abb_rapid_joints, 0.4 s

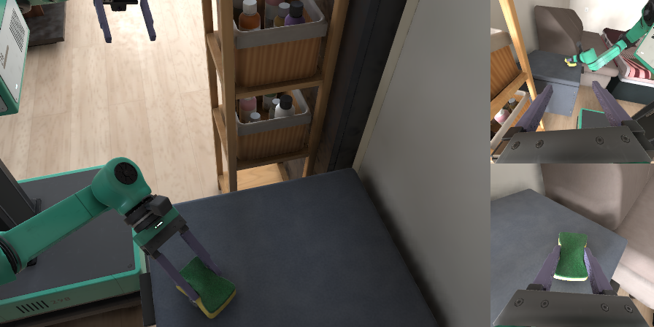R joints -25 56 -27 122 -25 -86 -68, 370 -398 560, 48 -69 -55, -82 -57 0, 45. L joints -18 43 12 123 -68 77 -57, 320 87 749, 8 -94 -34, -96 -16 21, 80. Torso joints 486. Camera 370 -694 1243, 16 61 -78, 97 -24 0
T_ROB_R: MoveAbsJ [-24.7,56.5,-27.2,121.7,-25.0,-86.4,-68.0], vmax, fine, tool0;
T_ROB_R: g_MoveTo 45.4;
T_ROB_L: MoveAbsJ [-18.3,43.0,11.7,122.8,-68.5,76.6,-57.4], vmax, fine, tool0;
T_ROB_L: g_MoveTo 80.0;
Set_torso [486.2];

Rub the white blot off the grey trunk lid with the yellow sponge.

T_ROB_R: MoveAbsJ [-20.3,52.6,-31.2,116.4,-27.0,-85.2,-68.1], vmax, fine, tool0;
T_ROB_R: g_MoveTo 44.1;
T_ROB_L: MoveAbsJ [-18.1,43.1,11.5,122.7,-68.5,76.6,-57.4], vmax, fine, tool0;
